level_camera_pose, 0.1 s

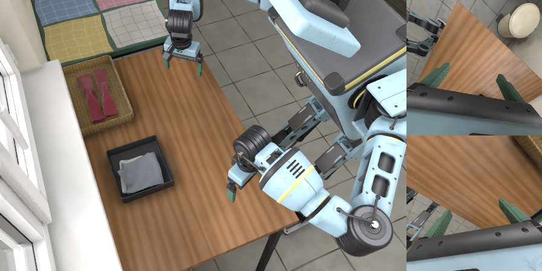R -67 991 959, 0 100 0, -95 1 30, 108. L 120 979 505, 1 100 1, -68 1 -74, 108. Base. Camera 1148, 0 83 56, 100 0 0
R483748490500600500405501530108 L530745376501600501432501426108 B500500500

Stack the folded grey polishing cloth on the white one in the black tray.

done
